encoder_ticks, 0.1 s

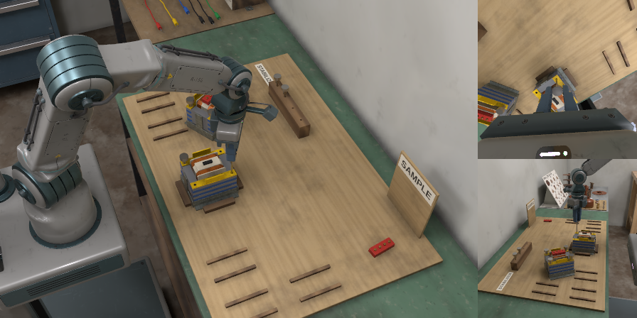R joints 62 24 67 119 -27 54 -129, 461 -44 168, 0 0 -100, -52 -85 0, 21. Torso joints 457. Base. Camera 143 -849 1138, 25 61 -76, 92 -39 -1
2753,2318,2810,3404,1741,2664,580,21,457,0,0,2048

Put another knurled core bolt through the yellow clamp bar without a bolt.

2730,2333,2788,3417,1720,2642,600,11,457,0,0,2048
